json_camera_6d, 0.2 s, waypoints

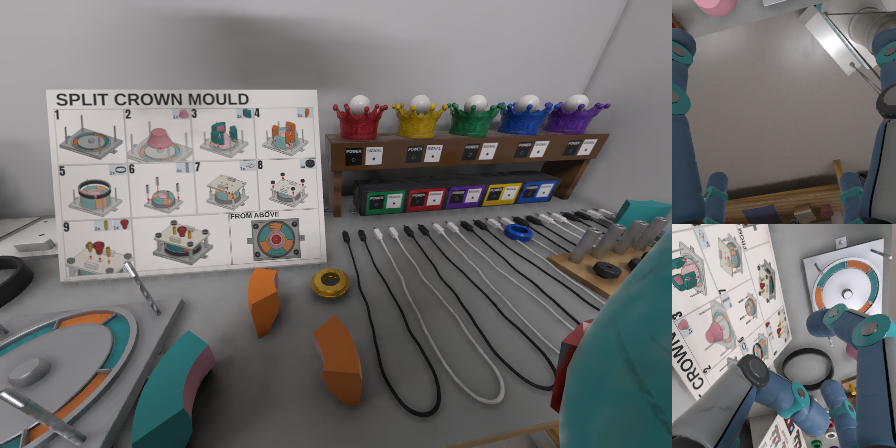R -205 -229 168, 0 86 51, -76 33 -55, 12, tips 0 23 85, 28 0 123, 0 48 123, -28 0 123. L -355 -55 -78, 0 86 51, 76 -33 55, 126, tips 0 73 123, 73 0 123, 0 -73 123, -73 0 123. Base. Head -40 31. Camera 263, 0 -86 -51
{"right": {"position": [-0.205, -0.229, 0.168], "rotation": [0.646, 0.389, -0.657, -0.764, 0.330, -0.555], "gripper": 0.012, "thumb": [0.000, 0.023, 0.085], "index": [0.028, 0.000, 0.123], "middle": [0.000, 0.048, 0.123], "ring": [-0.028, 0.000, 0.123]}, "left": {"position": [-0.355, -0.055, -0.078], "rotation": [-0.646, -0.389, 0.657, 0.763, -0.331, 0.555], "gripper": 0.126, "thumb": [0.000, 0.073, 0.123], "index": [0.073, 0.000, 0.123], "middle": [0.000, -0.073, 0.123], "ring": [-0.073, 0.000, 0.123]}, "base": [0.000, 0.000, 0.000], "head": [-0.701, 0.536]}

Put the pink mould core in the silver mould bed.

{"right": {"position": [-0.206, -0.229, 0.170], "rotation": [0.645, 0.388, -0.658, -0.764, 0.329, -0.555], "gripper": 0.012, "thumb": [0.000, 0.023, 0.085], "index": [0.028, 0.000, 0.123], "middle": [0.000, 0.048, 0.124], "ring": [-0.028, 0.000, 0.123]}, "left": {"position": [-0.357, -0.055, -0.076], "rotation": [-0.645, -0.389, 0.657, 0.764, -0.330, 0.554], "gripper": 0.126, "thumb": [0.000, 0.073, 0.123], "index": [0.073, 0.000, 0.123], "middle": [0.000, -0.073, 0.123], "ring": [-0.073, 0.000, 0.123]}, "base": [0.001, -0.002, 0.037], "head": [-0.700, 0.536]}
